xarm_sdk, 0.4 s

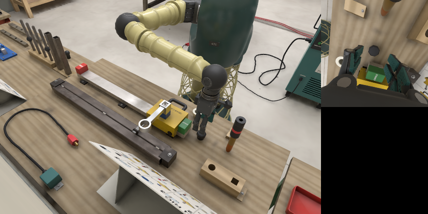R 793 70 948, 2 0 -100, 97 -23 2, 67. Base. Camera 1385 94 1611, -66 -24 -71, -35 94 1
arm.set_servo_cartesian([792.6, 69.5, 948.0, 178.9, -0.5, 76.7])
arm.set_gripper_position(512)
base.move(0.0, 0.0, 0.0)

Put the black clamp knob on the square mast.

arm.set_servo_cartesian([792.4, 72.0, 934.6, 179.4, 0.0, 79.2])
